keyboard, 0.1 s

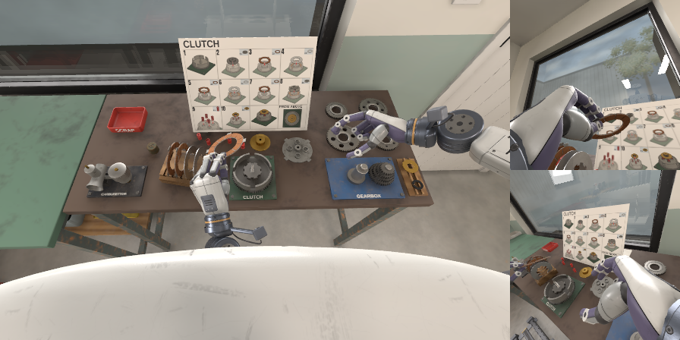R 230 490 346, -74 64 -21, -28 0 96, 65, tips 15 7 125, 24 87 126, 6 87 126, -10 40 66, -21 39 60. L -85 504 301, 10 21 97, 40 89 -23, 0, tips 15 -40 124, 24 -54 125, 6 -54 125, -10 -43 56, -22 -41 51. Base. Head -1 62. Camera 691, 0 88 47, 100 0 0

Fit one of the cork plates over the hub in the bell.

L> d13 f7 s1 j4
